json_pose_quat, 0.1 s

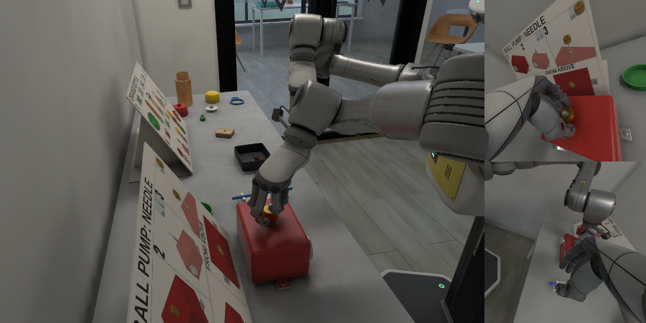R 480 13 203, 0 -1 -100, 0 100 -1, 30, tips 15 27 134, 26 73 135, 7 74 136, -11 44 71. L 541 281 113, 1 -2 -100, -55 -84 1, 38, tips 14 -23 135, 26 -78 136, 7 -77 136, -11 -44 72. Base. Camera 490 852 546, 16 -86 -48, -99 -17 -3
{"right": {"position": [0.480, 0.013, 0.203], "rotation": [0.001, 0.002, 1.000, -0.003], "gripper": 0.030, "thumb": [0.015, 0.027, 0.134], "index": [0.026, 0.073, 0.135], "middle": [0.007, 0.074, 0.136], "ring": [-0.011, 0.044, 0.071]}, "left": {"position": [0.541, 0.281, 0.113], "rotation": [0.008, 0.959, -0.284, 0.006], "gripper": 0.038, "thumb": [0.014, -0.023, 0.135], "index": [0.026, -0.078, 0.136], "middle": [0.007, -0.077, 0.136], "ring": [-0.011, -0.044, 0.072]}, "base": [0.000, 0.000, 0.000]}

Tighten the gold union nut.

{"right": {"position": [0.480, 0.013, 0.204], "rotation": [0.001, 0.002, 1.000, -0.002], "gripper": 0.031, "index": [0.026, 0.074, 0.135], "middle": [0.007, 0.074, 0.135]}, "left": {"position": [0.542, 0.280, 0.113], "rotation": [0.001, 0.998, -0.064, 0.001], "index": [0.026, -0.079, 0.136]}}
